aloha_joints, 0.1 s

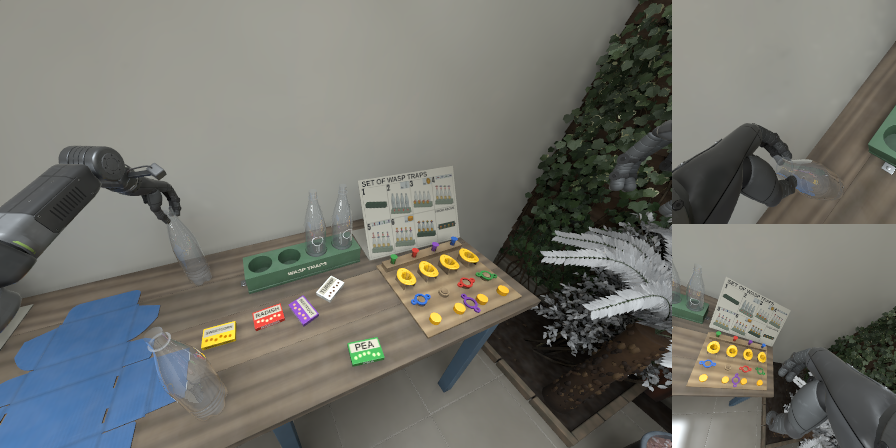R joints 122 79 -75 102 88 -101 26, 378 -440 482, 0 0 -100, 100 -8 0, 52, tips 15 13 124, 24 80 125, 7 80 125, -10 40 66, -21 39 59. L joints 83 50 -63 53 72 -67 3, 635 470 267, -1 0 -100, -100 -4 1, 22, tips 15 -29 124, 23 -65 125, 7 -66 125, -10 -42 56, -22 -42 51. Torso joints 358. Base. Head 0 36. Camera 82 0 645, 81 0 -59, 0 -100 0
[1.444, 0.876, -1.103, 0.933, 1.253, -1.170, 0.044, 0.23, 0.015, -0.029, 0.124, 0.023, -0.065, 0.125, 0.007, -0.066, 0.125, -0.010, -0.042, 0.056, -0.022, -0.042, 0.051, 2.138, 1.384, -1.315, 1.778, 1.544, -1.763, 0.453, 0.54, 0.015, 0.013, 0.124, 0.024, 0.080, 0.125, 0.007, 0.080, 0.125, -0.010, 0.040, 0.066, -0.021, 0.039, 0.059, 0.358, 0.000, 0.000, 0.000, 0.002, 0.627]

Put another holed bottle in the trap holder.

[1.471, 0.878, -1.203, 1.048, 1.023, -1.232, 0.582, 0.08, 0.015, -0.039, 0.121, 0.023, -0.061, 0.124, 0.006, -0.059, 0.123, -0.011, -0.042, 0.057, -0.022, -0.042, 0.051, 2.136, 1.385, -1.315, 1.779, 1.543, -1.761, 0.453, 0.54, 0.015, 0.013, 0.124, 0.024, 0.080, 0.125, 0.007, 0.080, 0.125, -0.010, 0.040, 0.066, -0.021, 0.039, 0.059, 0.358, 0.000, 0.000, 0.000, 0.004, 0.629]
